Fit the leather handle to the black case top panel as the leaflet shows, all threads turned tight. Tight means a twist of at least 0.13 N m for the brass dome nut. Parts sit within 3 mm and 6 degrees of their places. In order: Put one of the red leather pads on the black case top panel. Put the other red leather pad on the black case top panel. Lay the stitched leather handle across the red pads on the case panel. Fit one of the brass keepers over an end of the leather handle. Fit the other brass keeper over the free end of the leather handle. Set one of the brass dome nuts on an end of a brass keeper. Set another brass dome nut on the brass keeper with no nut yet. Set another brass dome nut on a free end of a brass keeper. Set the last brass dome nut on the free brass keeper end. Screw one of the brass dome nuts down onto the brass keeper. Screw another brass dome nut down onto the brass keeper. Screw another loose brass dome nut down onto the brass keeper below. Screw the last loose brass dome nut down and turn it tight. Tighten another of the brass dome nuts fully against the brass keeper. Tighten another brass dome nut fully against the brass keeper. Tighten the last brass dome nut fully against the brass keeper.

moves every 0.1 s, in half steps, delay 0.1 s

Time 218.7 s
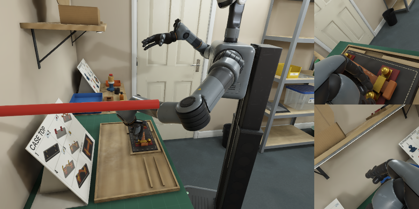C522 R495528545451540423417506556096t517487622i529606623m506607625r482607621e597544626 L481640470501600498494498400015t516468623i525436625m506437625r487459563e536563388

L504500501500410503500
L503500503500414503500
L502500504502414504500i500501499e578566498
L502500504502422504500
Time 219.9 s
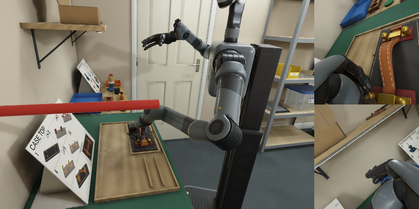C522 R495528545451540423417506556096t517487622i529606623m506607625r482607621e597544626 L482640471500600500580500440011t516467623i525439624m506440625r487460567e558579387

L499508499500528500500t500496500i500504500m500499500
L501506499499548499500t501499500i500499500m500501500
L500506497499566499500t501494498i500501499m500503499r500500499
L498506496500580497500r500500497
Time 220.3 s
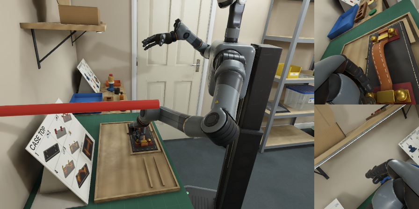C522 R495528545450540423417506556096t517487622i529606623m506607625r482607621e597544626 L482640471499600499555500417009t517465624i525440624m506441625r487460567e549568384

L497506494500584497500e424434506
L497504494500586497500i500502500r500500497
L497504497500592497500
L499504499503602497500t498496499i500504499r500499498
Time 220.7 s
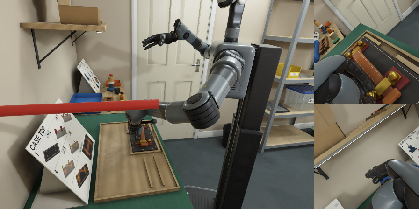C522 R495528546450540423417506556096t517487622i529606623m506607625r482607621e597544626 L481640471499600498493498400008t518464623i525439625m506441625r487460563e534560388

L499504499503608497500
L497504500500608497500
L497502500499610499500
L499502501499610499500
